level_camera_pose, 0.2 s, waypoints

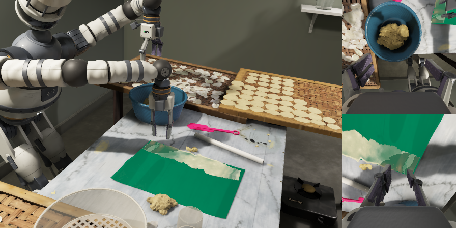R 6 582 984, 6 100 -5, -99 6 14, 40. L -58 396 1224, 0 100 0, -37 0 -93, 120. Camera 1369, 3 46 89, 100 -7 0
R502645496506600495401506514040 L486599556500600500463500407120

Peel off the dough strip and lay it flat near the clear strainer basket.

R498644494501600499408501539040
